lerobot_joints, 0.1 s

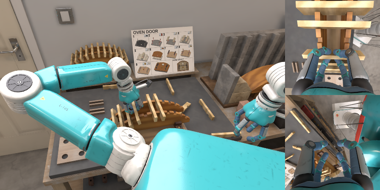R joints 115 48 -67 126 121 -82 -25, 261 -60 1076, 0 11 -99, -64 76 8, 37, tips 0 -25 123, 25 0 123, 0 25 123, -25 0 123. L joints 78 108 -66 136 -69 69 -59, 333 338 996, 17 -22 -96, -27 -95 17, 13, tips 0 12 121, 13 0 122, 0 -14 123, -15 0 122. Torso joints 389. Base. Camera -212 160 1551, 74 20 -64, 28 -96 3
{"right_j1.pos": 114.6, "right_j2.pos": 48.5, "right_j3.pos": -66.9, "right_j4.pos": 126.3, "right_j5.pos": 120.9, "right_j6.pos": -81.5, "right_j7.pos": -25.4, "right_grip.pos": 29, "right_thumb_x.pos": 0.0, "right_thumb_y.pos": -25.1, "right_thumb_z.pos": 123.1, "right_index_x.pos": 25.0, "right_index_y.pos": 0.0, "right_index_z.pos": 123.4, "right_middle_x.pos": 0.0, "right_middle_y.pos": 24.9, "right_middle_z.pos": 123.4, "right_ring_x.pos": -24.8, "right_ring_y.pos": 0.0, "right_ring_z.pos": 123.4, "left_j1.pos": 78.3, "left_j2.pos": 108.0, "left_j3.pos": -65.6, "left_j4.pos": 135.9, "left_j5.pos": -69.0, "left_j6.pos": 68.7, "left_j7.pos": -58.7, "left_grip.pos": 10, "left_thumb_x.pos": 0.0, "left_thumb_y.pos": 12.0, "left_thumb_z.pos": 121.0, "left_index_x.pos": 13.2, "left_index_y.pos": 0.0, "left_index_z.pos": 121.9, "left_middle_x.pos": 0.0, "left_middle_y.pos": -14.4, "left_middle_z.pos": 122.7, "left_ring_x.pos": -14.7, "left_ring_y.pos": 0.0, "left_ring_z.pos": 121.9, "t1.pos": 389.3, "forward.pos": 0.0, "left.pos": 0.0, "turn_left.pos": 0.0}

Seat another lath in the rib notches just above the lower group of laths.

{"right_j1.pos": 114.6, "right_j2.pos": 48.5, "right_j3.pos": -66.9, "right_j4.pos": 126.3, "right_j5.pos": 120.9, "right_j6.pos": -81.5, "right_j7.pos": -25.4, "right_grip.pos": 29, "right_thumb_x.pos": 0.0, "right_thumb_y.pos": -25.0, "right_thumb_z.pos": 123.1, "right_index_x.pos": 24.6, "right_index_y.pos": 0.0, "right_index_z.pos": 123.6, "right_middle_x.pos": 0.0, "right_middle_y.pos": 24.7, "right_middle_z.pos": 123.4, "right_ring_x.pos": -24.6, "right_ring_y.pos": 0.0, "right_ring_z.pos": 123.8, "left_j1.pos": 77.3, "left_j2.pos": 107.4, "left_j3.pos": -66.1, "left_j4.pos": 136.3, "left_j5.pos": -70.5, "left_j6.pos": 67.5, "left_j7.pos": -58.1, "left_grip.pos": 0, "left_thumb_x.pos": 0.0, "left_thumb_y.pos": -12.0, "left_thumb_z.pos": 103.1, "left_index_x.pos": -24.3, "left_index_y.pos": -3.0, "left_index_z.pos": 88.9, "left_middle_x.pos": 1.0, "left_middle_y.pos": 25.5, "left_middle_z.pos": 85.5, "left_ring_x.pos": 22.3, "left_ring_y.pos": -2.0, "left_ring_z.pos": 86.9, "t1.pos": 389.3, "forward.pos": 0.0, "left.pos": 0.0, "turn_left.pos": 0.0}
